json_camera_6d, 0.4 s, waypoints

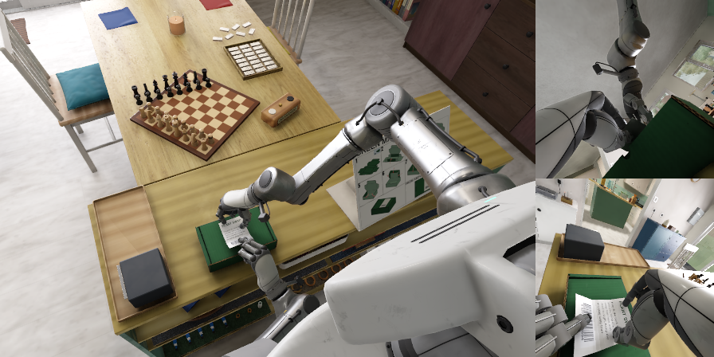R -108 138 1062, -10 68 73, -96 -25 10, 25, tips 14 21 133, 16 79 135, 7 47 80, -11 43 71. L -76 193 1018, -73 -39 57, 5 79 61, 0, tips 18 -48 133, 19 -60 135, 7 -49 68, -11 -47 60. Base. Camera 1779, 6 -57 -82
{"right": {"position": [-0.108, 0.138, 1.062], "rotation": [-0.247, 0.690, -0.680, -0.964, -0.248, 0.099], "gripper": 0.025, "thumb": [0.014, 0.021, 0.133], "index": [0.016, 0.079, 0.135], "middle": [0.007, 0.047, 0.080], "ring": [-0.011, 0.043, 0.071]}, "left": {"position": [-0.076, 0.193, 1.018], "rotation": [0.684, -0.473, 0.555, 0.052, 0.791, 0.610], "gripper": 0.000, "thumb": [0.018, -0.048, 0.133], "index": [0.019, -0.060, 0.135], "middle": [0.007, -0.049, 0.068], "ring": [-0.011, -0.047, 0.060]}, "base": [0.000, 0.000, 0.000]}

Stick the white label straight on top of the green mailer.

{"right": {"position": [-0.107, 0.144, 1.069], "rotation": [-0.235, 0.699, -0.676, -0.966, -0.247, 0.080], "gripper": 0.005, "thumb": [0.014, 0.028, 0.133], "index": [0.017, 0.071, 0.134], "middle": [0.007, 0.047, 0.074], "ring": [-0.011, 0.043, 0.066]}, "left": {"position": [-0.076, 0.190, 1.016], "rotation": [0.686, -0.458, 0.565, 0.069, 0.814, 0.576], "gripper": 0.000, "thumb": [0.019, -0.048, 0.133], "index": [0.019, -0.060, 0.135], "middle": [0.007, -0.048, 0.068], "ring": [-0.011, -0.046, 0.061]}, "base": [0.000, -0.001, 0.000]}
